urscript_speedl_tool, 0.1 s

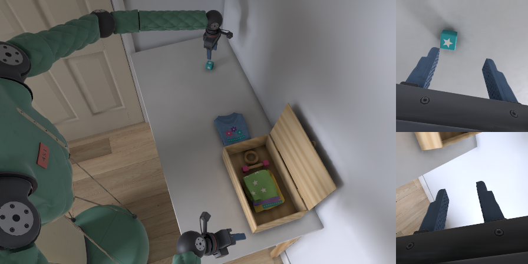R 126 1127 240, 73 64 23, 61 -77 19, 40. L 65 1224 1202, 0 100 0, -42 0 -91, 62. Base. Camera 2155, -1 86 51, 100 1 0

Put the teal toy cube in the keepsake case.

speedl(in_tool([0.000, 0.000, 0.000, 0.00, 0.00, 0.00]), a=5) # right
rq_move(161) # right
speedl(in_tool([-0.038, -0.054, 0.034, -0.04, 0.00, -0.22]), a=5) # left
rq_move(111) # left
set_base([0.000, 0.000, 0.00])
